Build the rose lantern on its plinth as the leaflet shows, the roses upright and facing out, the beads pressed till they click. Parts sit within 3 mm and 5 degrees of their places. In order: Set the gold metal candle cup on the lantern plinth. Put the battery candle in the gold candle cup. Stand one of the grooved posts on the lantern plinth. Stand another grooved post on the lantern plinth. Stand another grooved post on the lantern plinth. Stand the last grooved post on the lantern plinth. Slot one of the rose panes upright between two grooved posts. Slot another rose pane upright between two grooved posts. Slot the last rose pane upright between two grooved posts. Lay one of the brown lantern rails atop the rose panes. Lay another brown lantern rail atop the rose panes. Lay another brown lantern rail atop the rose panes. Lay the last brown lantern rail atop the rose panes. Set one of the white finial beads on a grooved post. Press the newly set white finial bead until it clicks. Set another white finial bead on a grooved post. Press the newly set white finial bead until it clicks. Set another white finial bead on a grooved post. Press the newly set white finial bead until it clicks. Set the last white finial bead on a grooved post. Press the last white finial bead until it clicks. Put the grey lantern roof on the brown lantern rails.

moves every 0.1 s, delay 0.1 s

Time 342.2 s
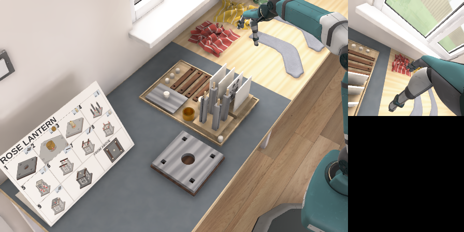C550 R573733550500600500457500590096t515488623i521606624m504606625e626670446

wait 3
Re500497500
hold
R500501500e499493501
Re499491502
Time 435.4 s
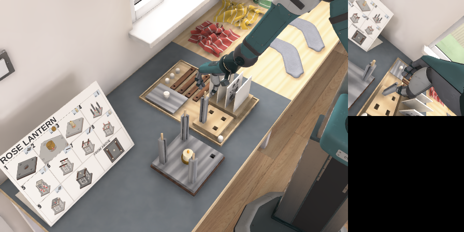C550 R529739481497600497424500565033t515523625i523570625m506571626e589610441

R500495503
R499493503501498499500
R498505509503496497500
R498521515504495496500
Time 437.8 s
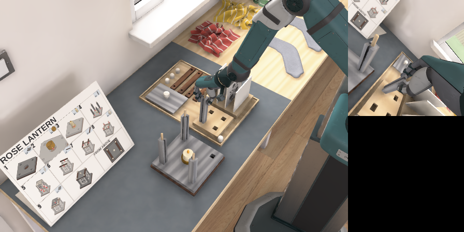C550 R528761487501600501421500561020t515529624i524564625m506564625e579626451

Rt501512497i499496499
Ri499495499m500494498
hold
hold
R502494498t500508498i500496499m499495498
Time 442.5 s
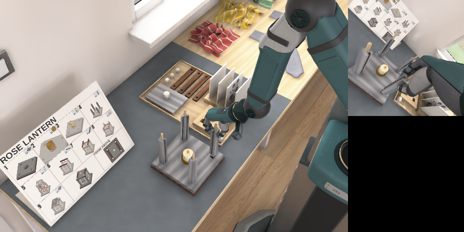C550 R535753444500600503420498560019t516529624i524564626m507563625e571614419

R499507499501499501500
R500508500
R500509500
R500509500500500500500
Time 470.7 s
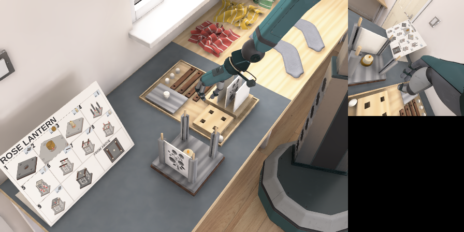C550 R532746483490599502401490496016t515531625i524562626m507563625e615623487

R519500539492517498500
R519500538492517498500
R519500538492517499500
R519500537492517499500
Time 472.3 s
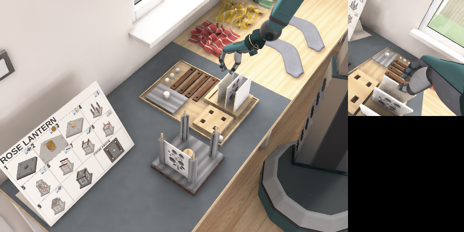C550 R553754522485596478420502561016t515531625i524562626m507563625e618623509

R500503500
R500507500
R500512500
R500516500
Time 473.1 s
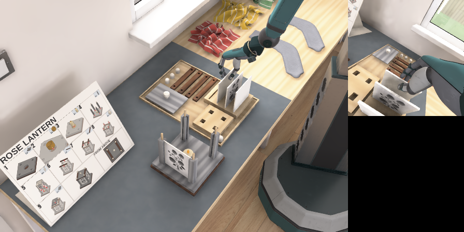C550 R553763522486597478420502560009t515535625i524558626m507559626e614630510

Rt500506500i500493500m500494500
Rt500506500i500494500m500495500
Rt500502500i500497499m500494500
R501500500t501506498i499495498m500499499
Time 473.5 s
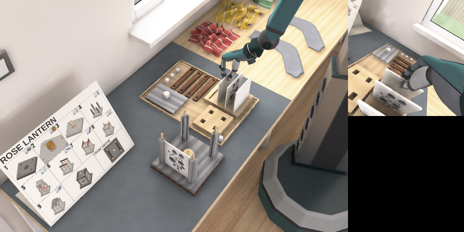C550 R553764522486597478420502561001t515538626i524553627m507554626e613631510

Rt501511496i498494498m499498498
Rt502517494i499495498m499497497
Ri499495498
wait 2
R500493500
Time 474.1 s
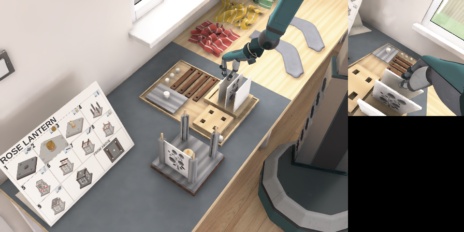C550 R553764522486596478420502561000t515538625i524552626m506553625e613631510

R500484500
R500470500
R500457499
R500448499
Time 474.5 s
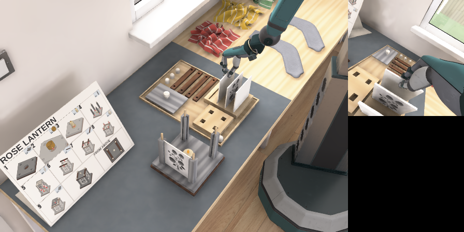C550 R553756522486596478421502561000t514538625i524551626m506554625e619622509

R500445499500499499500
R501446497502496497500
R503450494504492494500
R505465490505488492500
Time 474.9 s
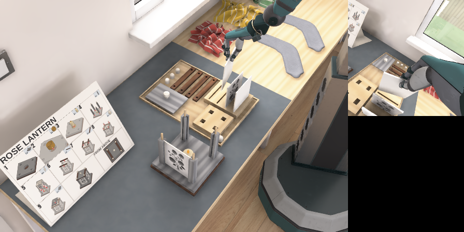C550 R553733522489597480418502558000t514538625i524550626m506555625e632607504

R506480489506485491500
R506491489507484490500
R506495489506484490500
R506497488506484491500
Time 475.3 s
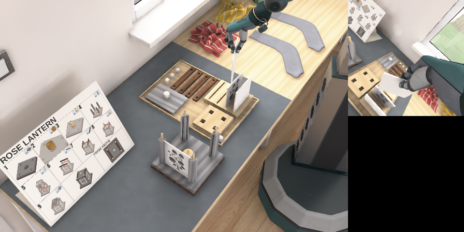C550 R557726518505599488409509540000t514538625i524550626m506555625e637603501

R506497488506483491500
R506497489505483491500
R507497489505483491500
R507497488505483492500
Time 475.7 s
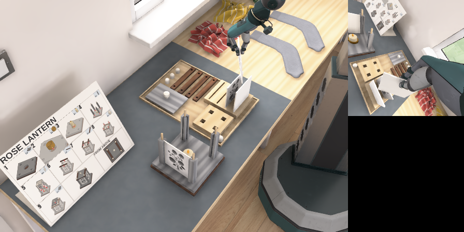C550 R560724514519598499403519518000t514538625i524550626m506555625e637602499

R507497488504483492500
R507497489504483492500
R507498489504483492500
R507498489504482492500
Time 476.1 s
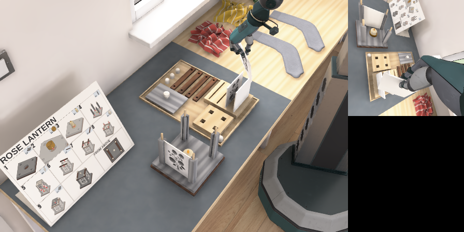C550 R564723510529595512405529495000t514538625i524550626m506555625e637602497

R507497489503482492500
R507497488503482493500
R507497489503483493500
R508497489503482493500
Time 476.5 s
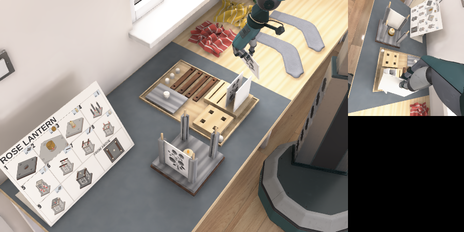C550 R567722506534591525412540473000t514538625i524550626m506555625e637602494

R508498489502482493500t504516494i499497498m500494497
R508498489502482493500
R508498489502482492500
R508497490501482493500
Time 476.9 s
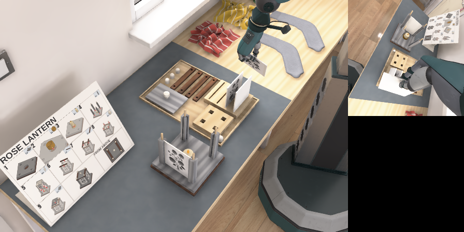C550 R570721502534586537427549453000t514538625i524550626m507555625e637602492

R508497490501482493500
R508497490501482493500
R509498490501482493500
R509498490500482493500
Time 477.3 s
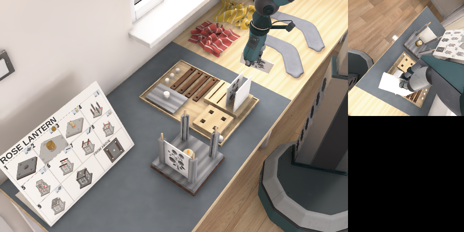C550 R574720498531582548447557437000t514538625i524550626m507555625e636602490

R509497490500482493500
R509497490500482493500
R508498491500483494500
R505499494500489496500
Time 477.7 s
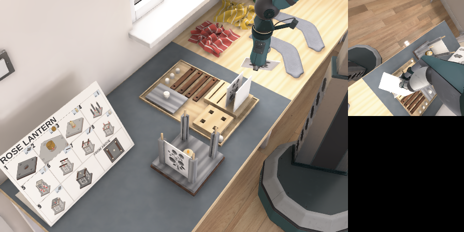C550 R577719494525579556471561426000t514538625i524550626m507555625e636602488

R502499498t505516495m499495498
hold
hold
R503499496500493497500
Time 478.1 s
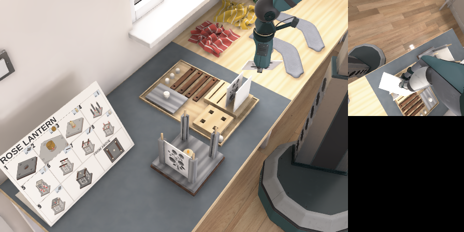C550 R578718494523579557477561424000t514538625i524550626m506555625e636602487

R507498492499485495500
R509497490499482494500
R509497491499482493500
R509497491498482493500
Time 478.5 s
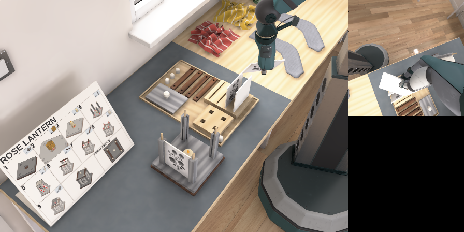C550 R581718491517578560497561421000t514538625i524550626m506555625e636602485

R509497491498482493500
R509497491498482493500
R509497491497482493500
R509497491497482493500
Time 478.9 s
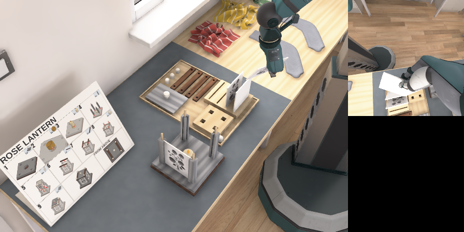C550 R584716487508579561524558422000t514538625i524550626m506555625e637602483

R509497491497482493500
R509496491497482493500
R509496491496482492500
R509497492496483492500
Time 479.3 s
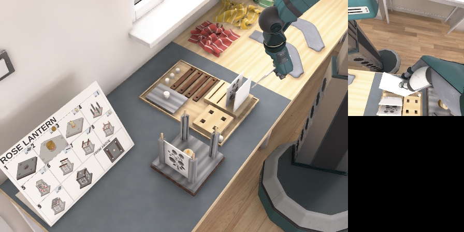C550 R588715483500581559550551430000t514538625i524550626m506555625e637602481

R508497492496483492500
R508497492496483492500
R509496491495483492500
R509497492495483492500
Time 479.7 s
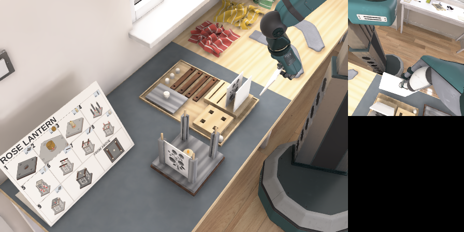C550 R591714479496585553571540442000t514538625i524550626m506555625e637602479

R508497492495483492500
R508497492494483492500
R508496492494484492500
R509496492494484492500
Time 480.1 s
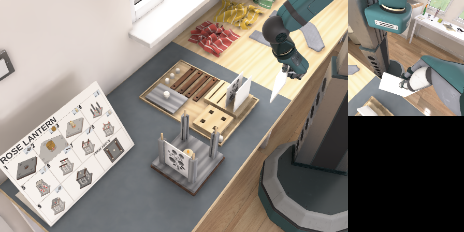C550 R595713476494589545588526460000t514538625i524550626m506555625e637603477

R508497491494484491500
R508497492493484491500
R508497492493484491500
R508496492493485491500
